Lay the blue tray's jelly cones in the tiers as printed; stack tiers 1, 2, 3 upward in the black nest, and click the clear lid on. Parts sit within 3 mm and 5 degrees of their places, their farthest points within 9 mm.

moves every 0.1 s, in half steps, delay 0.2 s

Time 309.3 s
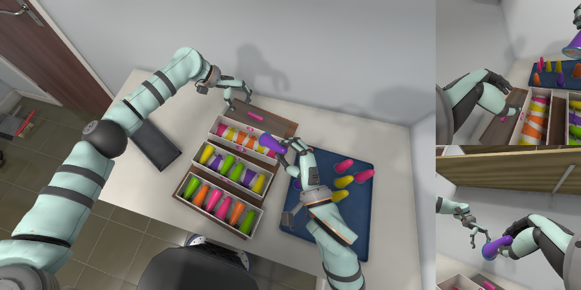C565 R531616301451548573528429565018t513524604i518555605m503554605e569650195 L509638349530588463408517466034t513484604i518437605m503438605e431603301

L511512471510504493500
L514488460507502497500
L512480464
L507484472e484496503
L506488484
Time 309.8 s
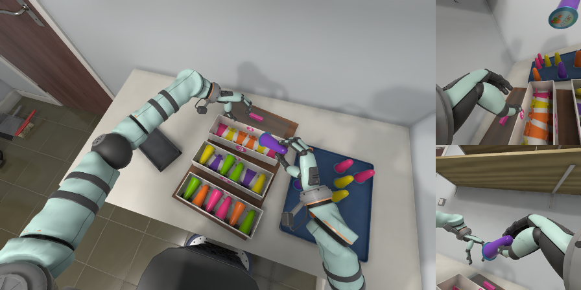C565 R531616300450547573528429565018t513524604i518555605m503554605e569650195 L512645344535589471408527472034t513484604i518437605m503438605e424610299

hold
hold
hold
R496500502501502497500 L501490493496502500500t500502500i500498500m500498500
R493504508503502492500 L505482487492502502500
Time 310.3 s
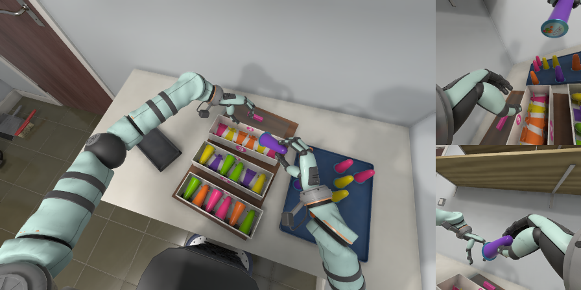C565 R531616300451547573528429565018t513524604i518555605m503554605e569650195 L513644342535589471408527472034t513484604i518437605m503438605e423609299

R487512519503502483500 L513468476489506505500t500502500
R484522527504504476500 L520456467482508508500
R481528535506508471500 L525446460476510511500
R478530539506508466500 L530442455475512512500
R479526536505506469500 L529454453476512511500
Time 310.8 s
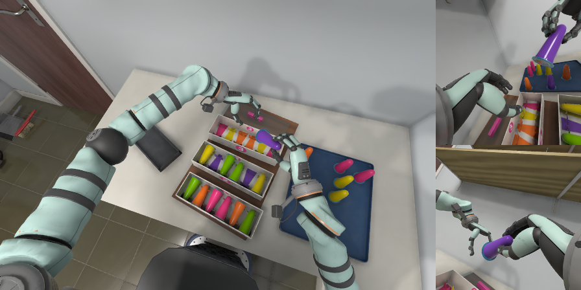C565 R528621307462552576517423561018t513524604i518555605m503554605e565652200 L517635334528586456405518474038t512486604i518435605m503436605e428603301

R483522530505506473500 L524470453482510508500
R487514519502504481500 L519486460487506506500
R492506511502502490500 L512498470492504502500
R495502504 L506504480496502500500
R497498499499500498500 L501504488
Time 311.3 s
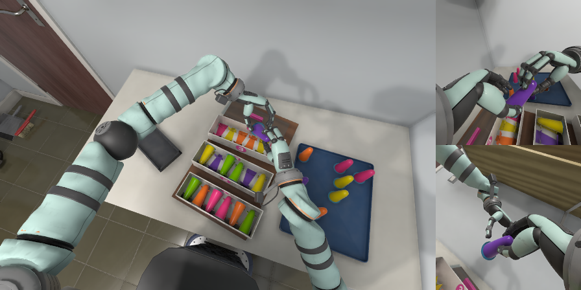C565 R525627315478556580503418558018t513524604i518555605m503554605e560653205 L523628324518579442402507480038t512486604i518435605m503436605e435599301

R499496498
hold
hold
L498500496t500497500i500502500m500502500
Lt500495500i500505500m500504500
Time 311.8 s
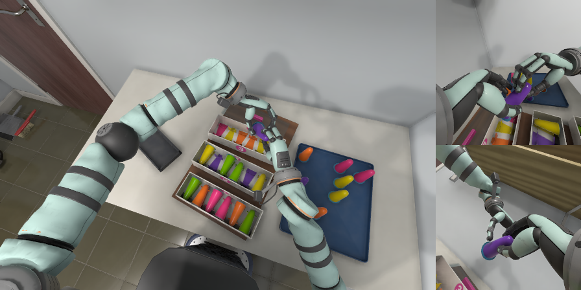C565 R525627315478556580502419558018t513524604i518555605m503554605e560653205 L524629322518579441402507480038t512486604i518435605m503436605e435600301

L498500496t500495500m500504500
Lt500496500i500505500m500504500
Lt500496500i500505500m500504500
Lt500496500i500505500m500504500
Rt501505499i500497499m500498499 Lt500501500i499500500m500499500
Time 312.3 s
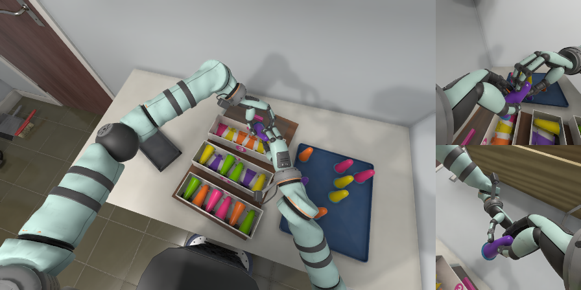C565 R525627315478556580502419558018t513524604i518555605m503554605e560653205 L524630322518579441402507480026t513480604i518442605m503441605e435601301

Rt500502500i500499500m500499500 L496494497t500496499i500502499m501500500
R499494498t500499500i500501500m500501500 Lt501491497i500505498m500502499
Rt500499500i500502500m500502500 Lt501488497i500507498m500504499
Rt500498500i500502500m500502500
Rt500498500i500503500m500503500 Li500507498
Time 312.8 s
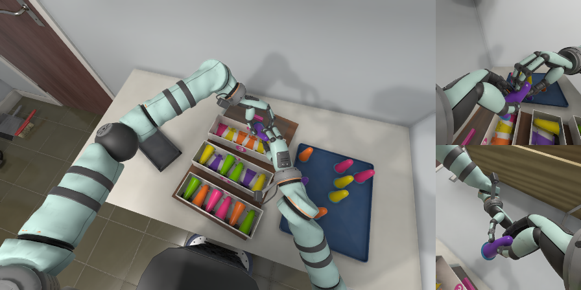C565 R525627315478556580502419558021t513522604i518556605m503555605e560653206 L524629322518579441402507480023t513478604i518443605m503441605e435601301

Rt500494500i500506500m500507500 Lm500504499
R500494491t500492500i500507500m500508500
R502490486t500494500
R507486477 L500498496502502499500
R513482467497500499500 L499500494504504500500
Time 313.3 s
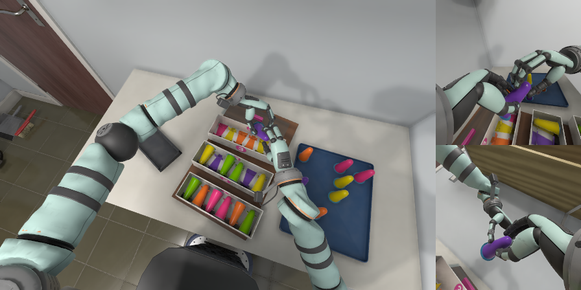C565 R525626314478556580502419558036t512515604i518563605m503564606e561653205 L524629322518579441402507480022t513478604i518443605m503442605e435601301

R527488463488502499500 L497508488508508498500
R539498464481504498500 L494516483512512497500
R548510466476504496500 L492524479516516497500
R554518470471506494500 L493530475520520495500
R558520473469506495500 L492532473522522494500
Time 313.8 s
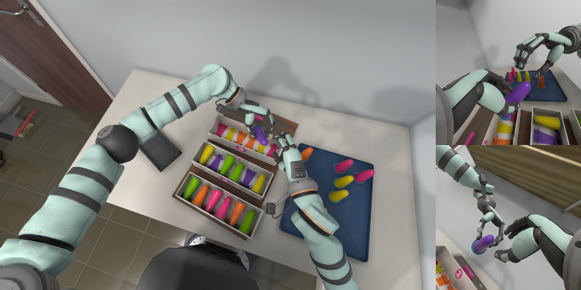C565 R534626305481567572502427568037t512514604i518564605m503565606e571649199 L523634319514584447401510490022t513478604i518444605m503442605e434603300

R558522473467506496500 L491534471522524494500e492516497
R561524474466508494500 L491534471522524494500
R561524474468508493500 L491534471522524494500
R558524473468506493500 L491532471522522494500
R558524473466506494500 L491532471522522494500
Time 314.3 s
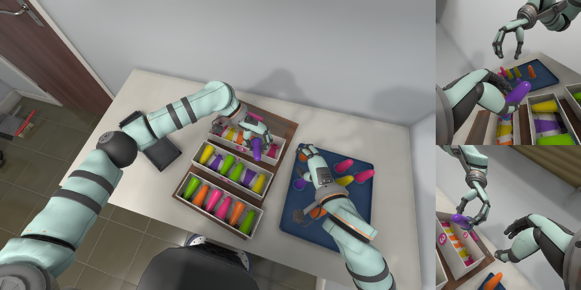C565 R551634297489586550504451587037t512514604i518564605m503565606e585638194 L521645312509592463402515515022t513478604i518444605m503442605e431609299

R559524475466506494500 L488534470522524494500
R559524475466506494500 L488534470522524494500
R559524475466506494500 L489536472522524494500
R557524476469506495500 L489534472522522494500
R551522476471506496500 L490530474520520495500
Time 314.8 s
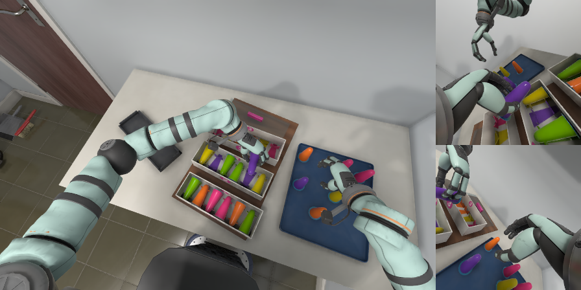C565 R569642289496598520507480598037t512514604i518564605m503565606e596625192 L519655305508598481409515539022t513478604i518444605m503442605e428615297

R543518480475506494500 L492526477516518497500
R529512486482504495500 L493516486510512498500
R516506492490502498500 L496508491506508499500
R506500495 L496502495
R501498497 L496498497
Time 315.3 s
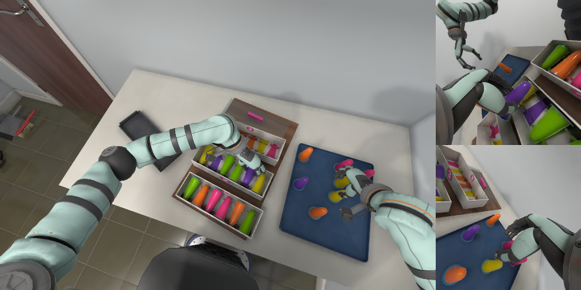C565 R579647284499600501511499599037t512514604i518564605m503565606e600618191 L517662301509599493416511553022t513478604i518444605m503442605e426619295

R497498499499500498500
hold
R497496499
hold
L499498498502500499500
L497502499503500496500
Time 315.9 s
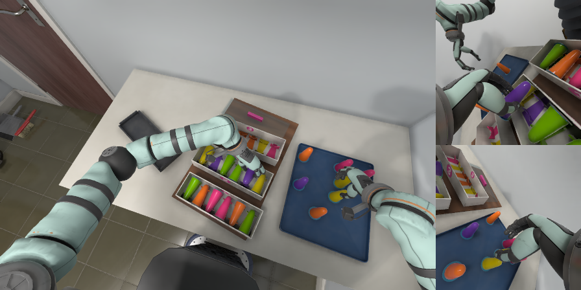C565 R580648284500600500511500599037t512514604i518564605m503565606e600618191 L517662301509599493416511554022t513478604i518444605m503442605e426619295

L496510497503500496500
L496524497504500498500
L496536500505500497500
L496544500
L496546497
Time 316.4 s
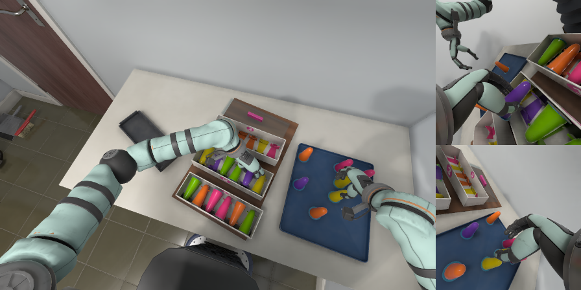C565 R580648284500600500511500599037t512514604i518564605m503565606e600618191 L517668301511599497417511554022t513478604i518444605m503442605e426623293

L497538499502500499500
L497528499
L496518497t500490498i499507499m501504499
L496508497
L499502498
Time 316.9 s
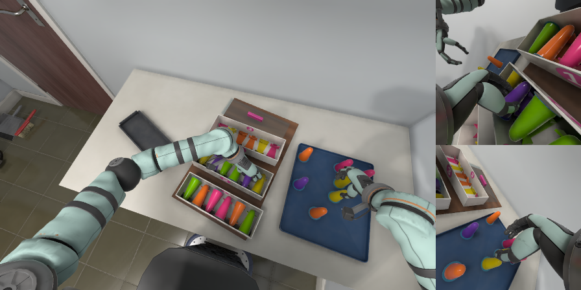C565 R580648284500600500511500599037t512514604i518564605m503565606e600618191 L517678301512599498417511554022t513478604i518444605m503442605e427628290

hold
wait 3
L497498499
hold
hold
Lt498505500i500496500m500496500
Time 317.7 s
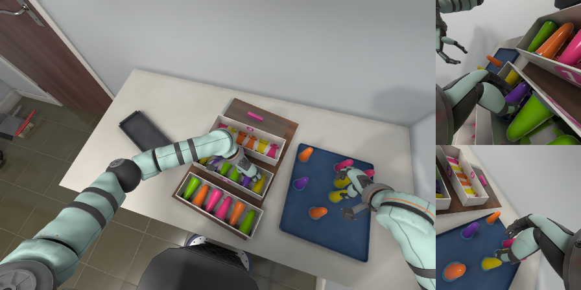C565 R580648284500600500511500599037t512514604i518564605m503565606e600618191 L517678301512599498417511554023t512478604i517444605m504442605e427628290

Lt498507500i500497500
Lt498508500
Li500496500m500498500
Lt500501500i500498500
Lt500498500m499500500
Lt501496500m500501500
Lt500497500
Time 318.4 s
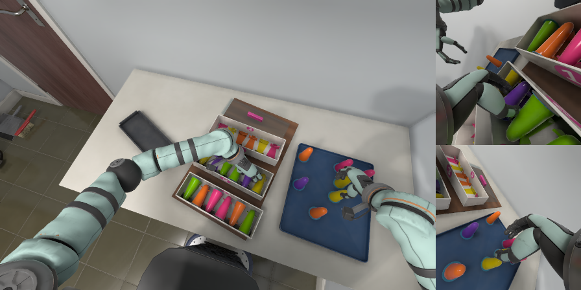C565 R580648284500600500511500599037t512514604i518564605m503565606e600618191 L517678301512599498417511554032t511483604i517439605m504439605e427628289

Lt500499500
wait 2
Lt499501500
L496490497m499500500
L495478498
L496464500
L496446500
L493434499
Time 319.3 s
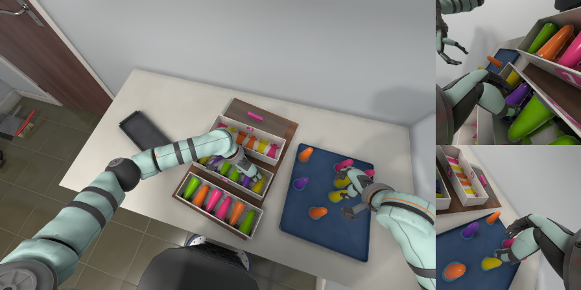C565 R580648284500600500511500599037t512514604i518564605m503565606e600618191 L517676301512599498417511554031t510483604i517439605m503439605e426626291

L495440498
L497454499
L497472499
L497486499
L497494499
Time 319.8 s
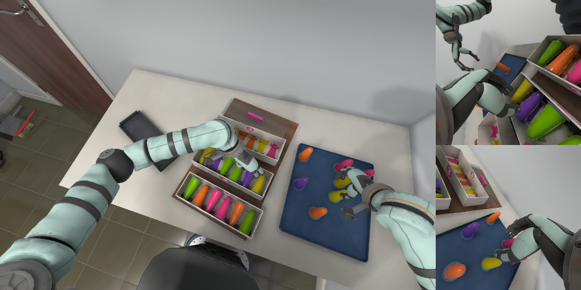C565 R580648284500600500511500599037t512514604i518564605m503565606e600618191 L516662301512599498417511554031t510483604i517439605m503439605e424620295

hold
hold
L491498504499500498500t502501500i500499500m500498500
L481500511497500495500
L462500522494498492500
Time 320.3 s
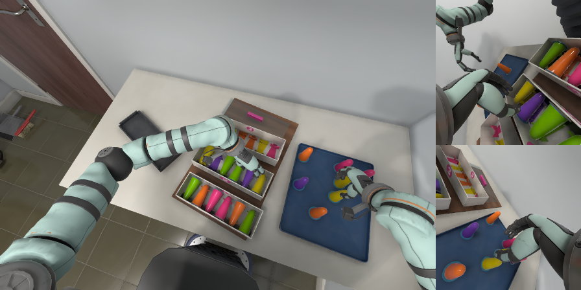C565 R580648284500600500511500599037t512514604i518564605m503565606e600618191 L515661301512599498417512554032t511483604i517439605m503439605e423620295

L445502534491498491500
L435504541490500487500
L435506541488500488500
L449510533491500491500
L466510522495500494500
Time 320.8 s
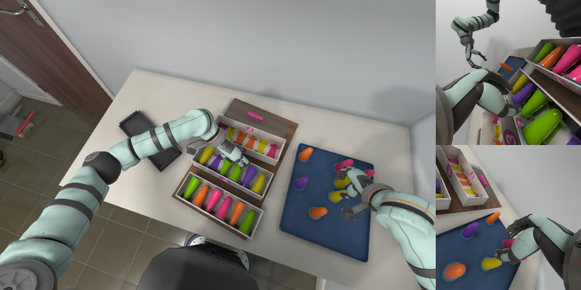C565 R580647284500600500511500599037t512514604i518564605m503565606e600618191 L502662311522597489418524552034t512484604i517438605m503437605e412623293

L481510511496500497500
L493508503499500498500
L497504499
L497502499
hold
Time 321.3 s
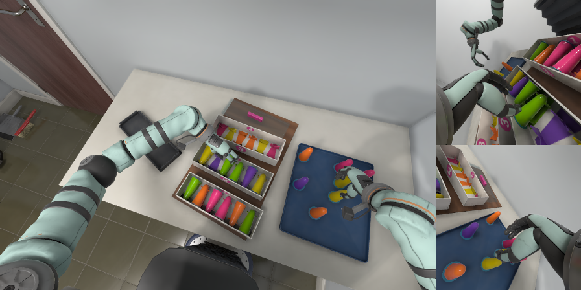C565 R580648284500600500511500599037t512514604i518564605m503565606e600618191 L497665314525596486419529551034t512484604i517438605m503437605e411625291

hold
hold
L497500499
L494506501
L492516502
L492522502
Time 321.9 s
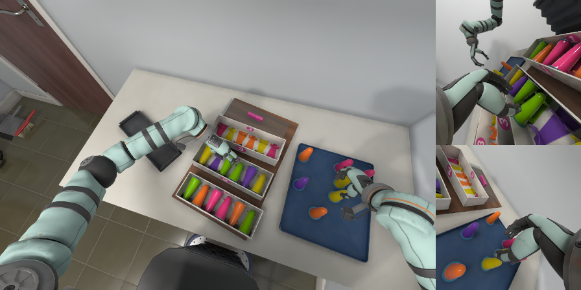C565 R580648284500600500511500599037t512514604i518564605m503565606e600618191 L497667314525596487419528551034t512484604i517438605m503437605e411625291

L494526501
L496528497
L500526496
L503524496
L503520496
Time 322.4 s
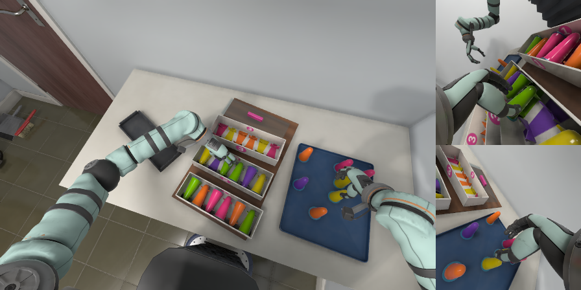C565 R580648284500600500511500599037t512514604i518564605m503565606e600618191 L496674315525596486419529551034t512484604i517438605m503437605e412628289

L503516496
L501510497
L501504497
hold
hold
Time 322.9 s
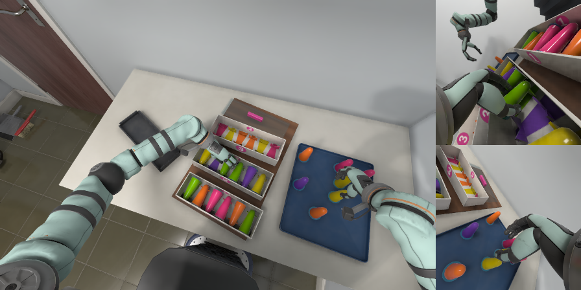C565 R580648284500600500511500599037t512514604i518564605m503565606e600618191 L497679314525596486419529551034t512484604i517438605m503437605e415630288

hold
L497498499t501495500i500504500m500504500
L497500499
Li500504500m500504500
Lt500496500i500504500m500499500
Lt500501500i500501500m501500500
Lt500496499i500503499m500502499
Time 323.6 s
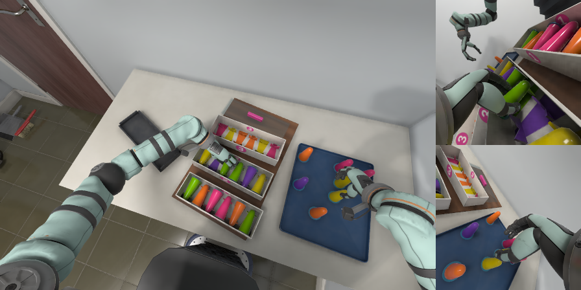C565 R580648284500600500511500599037t512514604i518564605m503565606e600618191 L497679314525596487419529551027t513480604i517441605m503439605e415630288

Lt501491498i500506498m500504499
Lt501489497i500507498m500504499
L496496497
L496494497i500507499m500504500
L498492496m500504499
L498490496
L496488497
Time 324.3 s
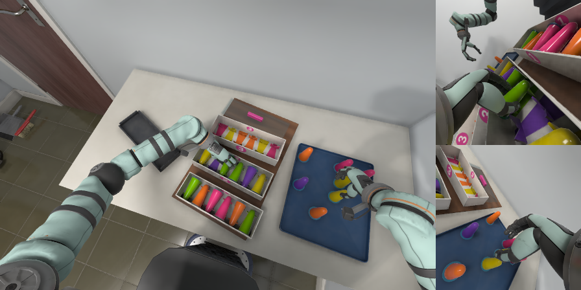C565 R580648284500600500511500599037t512514604i518564605m503565606e600618191 L497679314525596487419528551024t513478604i518442605m503441605e414630288

L496488497
L498490496
hold
L496494497
hold
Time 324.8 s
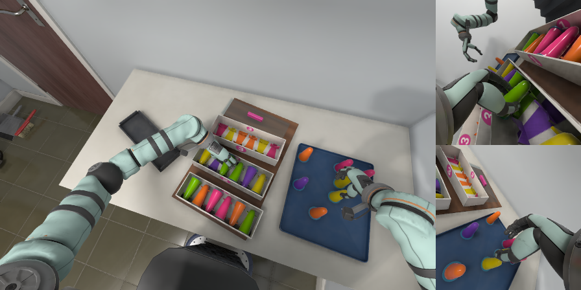C565 R580648284500600500511500599037t512514604i518564605m503565606e600618191 L497677313525596487419528551024t513478604i518443605m503441605e413630288

hold
hold
L499494498
L499488498
L497476499
R496494497 L497464499e493482512
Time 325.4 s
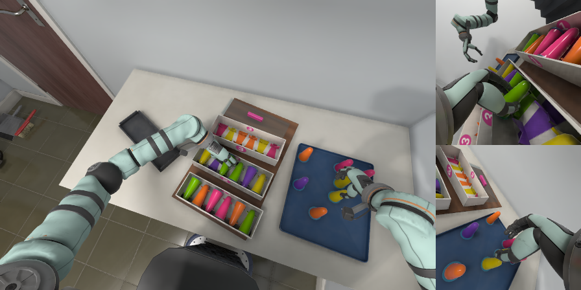C565 R580648284500600500511500599037t512514604i518564605m503565606e600618191 L497676313525596487419528551024t513478604i518443605m503441605e413629288

R490490498505498502500 L499450498498498501500e490474516
R485486500508494503500 L502438499496496502500
R480482500511490506500 L509436496493494503500
R476478500516488506500 L517442494487488506500
R471476500518488505500 L526452494483482510500
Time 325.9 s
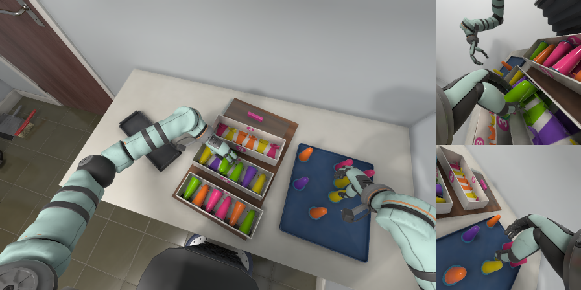C565 R577645284497600506507494600037t512514604i518564605m503565606e600618190 L498663313524596485417528548024t513478604i518443605m503441605e410623292

R470474501517486508500 L532464492480480514500
R470474501517486508500 L534472493479478512500
R470474501519486507500 L536474492477476513500
R470474501519486507500 L536474492477476513500
R470474503519486509500 L535474490478476515500
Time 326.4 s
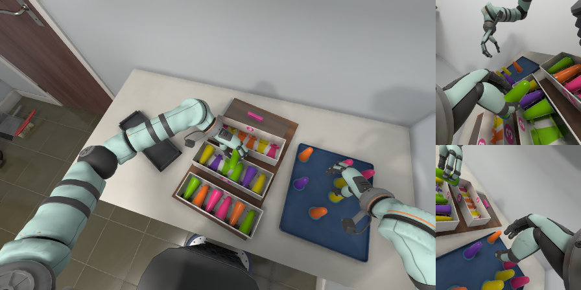C565 R569639286490597521495478597037t512514604i518564605m503565606e598621186 L507653311517594470406525525024t513478604i518443605m503441605e415617296

R469474504519486509500 L535474490476476515500
R468474502519486507500 L534476493475476514500
R470476501519486507500 L534476493477476513500
R470476503519486507500 L533474491478476515500
R470474501519486507500e487522501 L533474491478476515500
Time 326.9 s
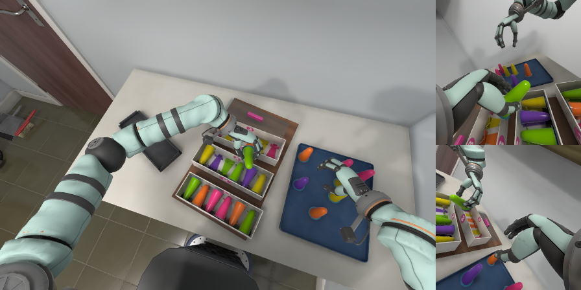C565 R561632287479591536485460591037t512514604i518564605m503565606e596625184 L517647309513587453401514499024t513478604i518443605m503441605e423611299

R470474501519486507500e486522504 L534476493477476513500
R469474504519486507500e487518506 L533476491477476513500
R469474504519486507500 L533474491478476515500
R468474502519486507500 L533476491478476515500
R470476501517486508500 L533476491477476513500
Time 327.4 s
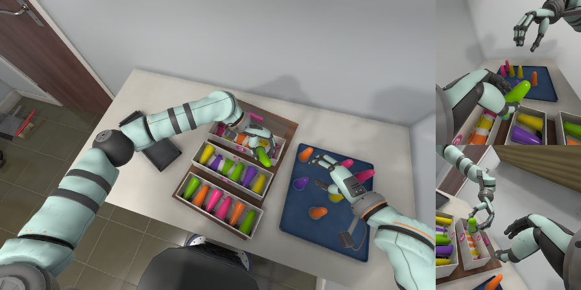C565 R553626289468582548476444580037t512514604i518564605m503565606e593630185 L527641306513577438403496475024t513478604i518443605m503441605e431605300

R472478502517486508500 L529478491479478512500
R477480502514488507500 L523482493483482510500
R483484501509492505500 L515486495490488507500
R487490500505496502500 L507488497495492504500
L503492496496496502500
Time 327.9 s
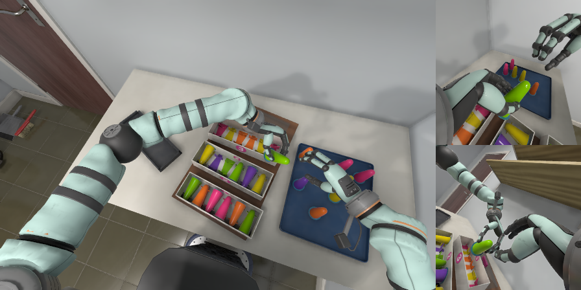C565 R546621290458573554472433568037t512514604i518564605m503565606e591633186 L535636304518567428411480460024t513478604i518443605m503441605e437600300

hold
hold
R495500504501498502500t500504500i499497500m500497500
R492506511499496503500t500503500i499498500m500499500
R484516518497494504500t501507499i499496499m500497499
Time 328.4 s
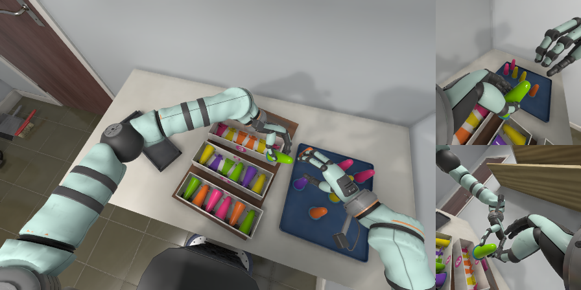C565 R545620290457572555471432567036t512515604i518564605m503564606e590633187 L536635304518566427411479459024t513478604i518443605m503441605e438600300

R479524525497494504500t500501500i500499500m500499500
R476528529497496504500t500504500i500497500m500498500
R475528527t500500501i500499500m500498500
R478524519500498500500t500502500i500498500m500499500
R484516512t500507498i500495499m500497499e483516515
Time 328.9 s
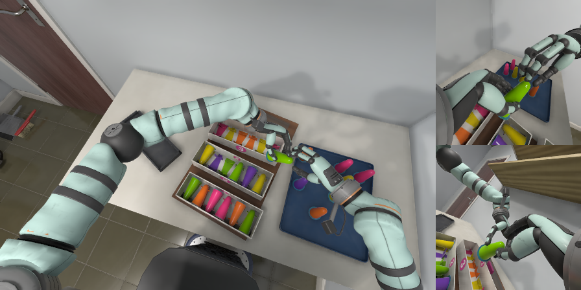C565 R540628297452571551471432567028t513520604i517560605m503561605e586637194 L536635304518566427411479459024t513478604i518443605m503441605e438600300

R492506506500500500500t500499500i500499500m500499500e487512510 Lt500490498i499507498m501504499
R496500502i500501500m500499500
hold
R497498499t499498500
hold
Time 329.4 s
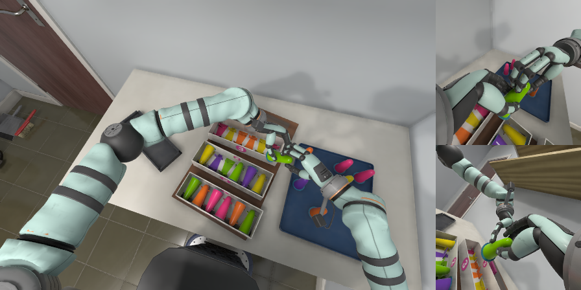C565 R539630299452571551470432567027t513520605i517559605m503559605e584639195 L536635304518566427411479459024t512479604i517443605m504441605e438600300

Rt500501500
Rt500503500i500498500m500498500
R496498497t500505500i500496500m500495500
R495500498t500505500
R496498500t501500500i500496500m500495500
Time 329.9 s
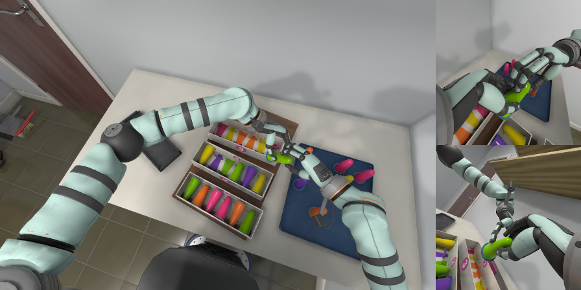C565 R539631299452571551470432567024t513521605i517558605m503558605e584639195 L536635304518566427411479459024t512479604i517443605m504441605e438600300

Rt500499500i500496500m500495500
Ri500496500m500495500
Ri500496500m500500499
Ri500496500m500501500
hold
